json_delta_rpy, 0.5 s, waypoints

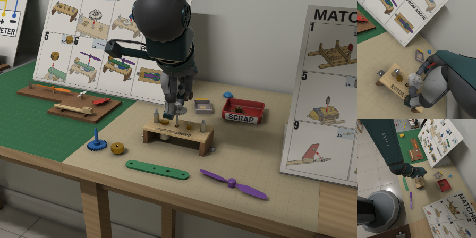R 559 4 67, 0 0 -100, 100 -2 0, 20, tips 17 22 107, 17 70 108, 6 45 64. Base. Camera -12 -189 364, 84 28 -46, 33 -94 2

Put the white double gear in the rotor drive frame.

{"arm": {"position": {"x": -0.3, "y": 0.4, "z": -6.6}, "rotation": {"roll": 0.2, "pitch": 0.7, "yaw": -0.5}, "grip": 0.06, "thumb": {"thumb_x": 0.4, "thumb_y": 2.9, "thumb_z": -1.5}, "index": {"index_x": 0.7, "index_y": -5.0, "index_z": -1.6}, "middle": {"middle_x": 0.0, "middle_y": 0.0, "middle_z": -0.1}}}
